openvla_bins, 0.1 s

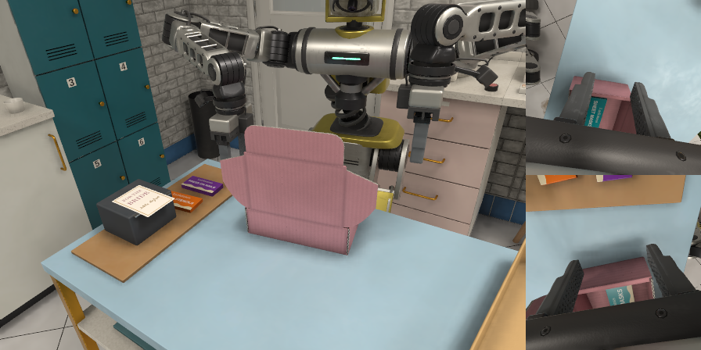R -61 -33 886, 6 87 50, 40 -48 78, 71. L 275 -43 689, 3 90 43, -40 41 -82, 41. Base. Camera 534, -6 -86 -50

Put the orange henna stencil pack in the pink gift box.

112 135 127 124 128 131 165 128 128 128 128 128 128 95 128 128 128
